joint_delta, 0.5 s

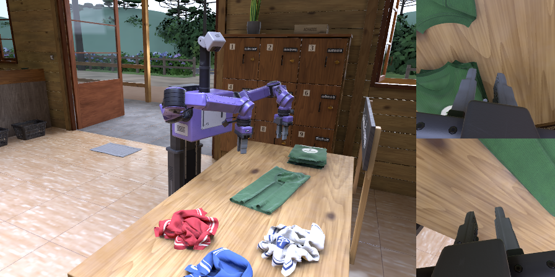R joints 118 39 71 119 -42 -95 42, 404 -95 962, 0 0 -100, 88 -48 0, 28. L joints 128 67 59 124 -43 -103 -14, 413 253 962, 1 0 -100, -99 16 -1, 28. Torso joints 698. Base. Camera 1200 -1159 1414, -66 69 -29, 72 70 2

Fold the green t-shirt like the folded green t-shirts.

R503502501506501500504500 L504505500507503496504500 B607500499
